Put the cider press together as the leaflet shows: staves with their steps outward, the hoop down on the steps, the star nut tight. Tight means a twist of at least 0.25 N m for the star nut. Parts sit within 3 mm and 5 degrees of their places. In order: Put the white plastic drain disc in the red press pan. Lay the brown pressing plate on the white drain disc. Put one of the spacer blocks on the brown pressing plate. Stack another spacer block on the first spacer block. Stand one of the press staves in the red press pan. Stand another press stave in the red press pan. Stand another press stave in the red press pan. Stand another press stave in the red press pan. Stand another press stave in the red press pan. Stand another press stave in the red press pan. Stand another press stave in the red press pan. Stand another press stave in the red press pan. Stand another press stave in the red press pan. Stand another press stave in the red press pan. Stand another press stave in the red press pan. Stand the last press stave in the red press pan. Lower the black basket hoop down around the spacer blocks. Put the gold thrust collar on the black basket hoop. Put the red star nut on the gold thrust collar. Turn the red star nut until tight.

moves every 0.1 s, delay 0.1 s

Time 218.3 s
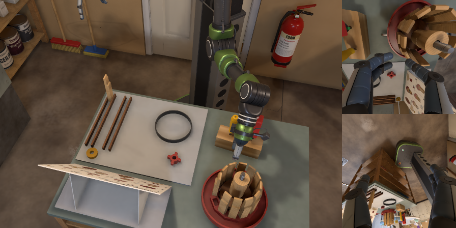C553 R401752608529595489567488573126t500425646i512574647m488574647e478724617 L554752404493600493466491406026t500522645i512479646m488479646e548723507

L438495549508517506500
L437498549509519506500
L438499549510521507500
L438500549511522506500
L438500548511523506500
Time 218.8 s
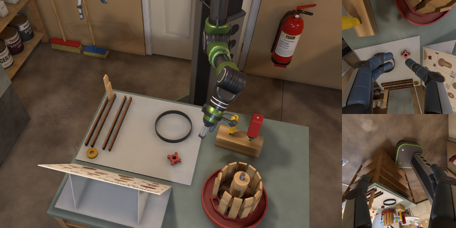C553 R401752608529595489567488573126t500425646i512574647m488574647e478724617 L527750424486599508443498418026t500522645i512479646m488479646e546724516

L437500548512524506500
L438500548513524506500
L438501548513525506500
L438501548513525506500
L438501548514525505500
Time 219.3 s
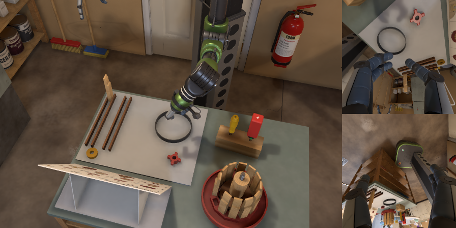C553 R401752608529595489567488573126t500425646i512574647m488574647e478724617 L501751445485594530418505443026t500522645i512479646m488479646e544724517

L438501548514525505500
L438502547514525504500
L438502547514524504500
L438502548514524504500
L438503548514523503500
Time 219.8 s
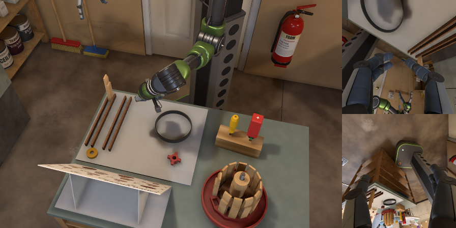C553 R401752608529595489567488573126t500425646i512574647m488574647e478724617 L475751465496586551403509478026t500522645i512479646m488479646e538723510

L438504549514522503500
L437506549513521502500
L437507549512519501500
L438509549511518501500
L441511548510516500500
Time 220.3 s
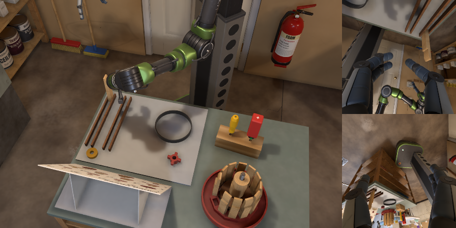C553 R401752608529595489567488573126t500425646i512574647m488574647e478724617 L448754486513575565401508511026t500522645i512479646m488479646e522719503

L444513545509513500500
L454515538507510500500
L465516529505507501500
L479517518503504501500
L490518509501502501500
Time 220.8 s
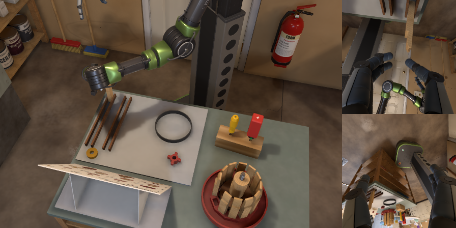C553 R401752608529595489567488573126t500425646i512574647m488574647e478724617 L428760503526567570405507529026t500522645i512479646m488479646e506713500

L497515503
hold
hold
hold
hold
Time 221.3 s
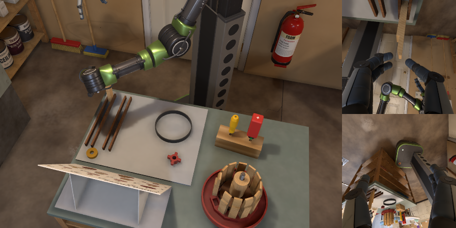C553 R401752608529595489567488573126t500425646i512574647m488574647e478724617 L427764504526567570405506530026t500522645i512479646m488479646e504712500

hold
hold
L502499499
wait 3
L502507501
L502514501501500501500
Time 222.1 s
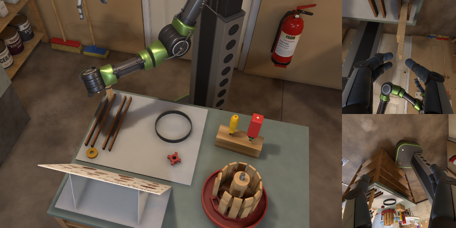C553 R401752608529595489567488573126t500425646i512574647m488574647e478724617 L427765504526567570405506530026t500522645i512479646m488479646e504712500

L502519501
L502519500t500497500i500503500m500503500
L502515500t500496500m500504500
L502510501i500504500m500504500
L501505501t500496500i500504500m500504500
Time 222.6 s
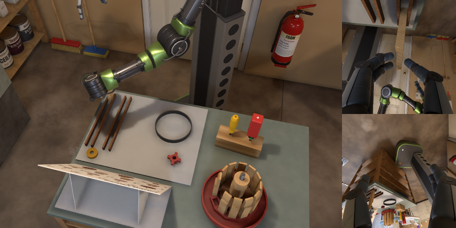C553 R401752608529595489567488573126t500425646i512574647m488574647e478724617 L427772504526566570405505530020t500519645i512482646m488482646e503711499

L501502501t500496500m500504500
Lt500496500i500504500m500504500
Lt500496500m500504500
Lt500496500i500504500m500504500
Lt500496500i500504500m500504500
